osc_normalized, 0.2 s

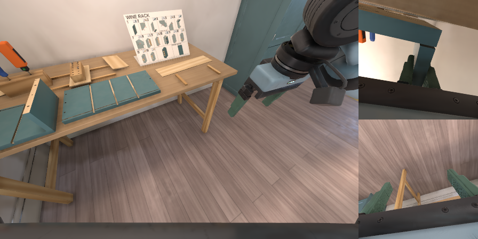R 468 -195 190, 16 6 -99, -35 94 0, 110. L 318 928 74, 86 50 0, -50 86 2, 18. Base. Head 0 50. Camera 229 2 418, 64 0 -77, 0 -100 0

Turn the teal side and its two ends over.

[0.000, 0.000, 0.000, 0.000, 0.000, 0.000, -1.00, 0.032, -0.053, 0.252, 0.120, 0.071, 0.001, 0.99, 0.000, 0.000, 0.000, 0.000, 0.000]
